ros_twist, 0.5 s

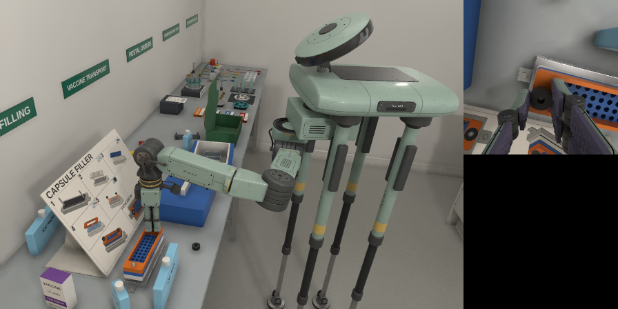R 695 246 89, 0 0 -100, 1 100 0, 24. Base. Camera 585 1128 820, -12 -87 -48, -99 10 6

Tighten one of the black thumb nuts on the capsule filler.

twist: {linear: {x: 0.000, y: 0.000, z: 0.000}, angular: {x: 0.00, y: 0.00, z: -0.03}}
gripper: {position: 0.034}
cmd_vel: {linear: {x: 0.000, y: 0.000}, angular: {z: 0.000}}
